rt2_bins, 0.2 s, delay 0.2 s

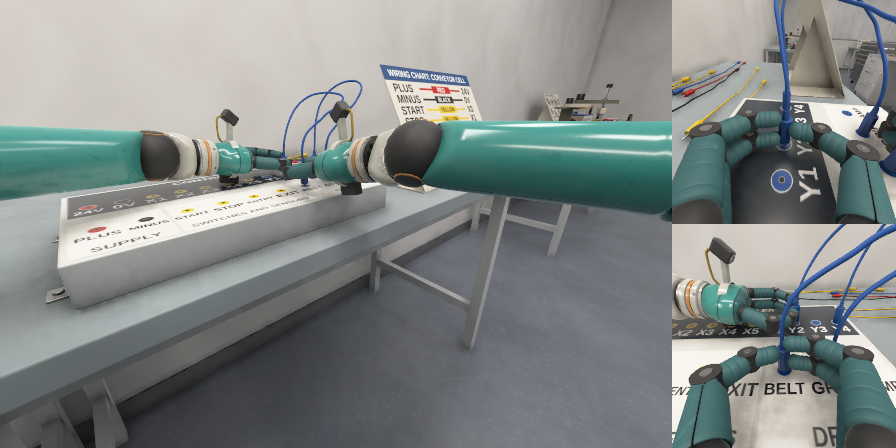R 690 58 879, 74 63 -23, 66 -75 3, 5, tips 0 -13 130, 12 7 130, -12 11 132. L 783 106 875, 68 -72 -16, -73 -68 0, 7, tips 0 14 130, 12 -11 131, -12 -11 131. Base. Head 0 23. Camera 192 0 985, 92 0 -39, 0 -100 0

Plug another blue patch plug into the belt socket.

0 128 128 127 128 128 128 255 128 128 128 128 128 128 128 128 128 128 128 128 128 128 128 255 128 128 128 128 128 128 128 128 128 128 128 128 128 128
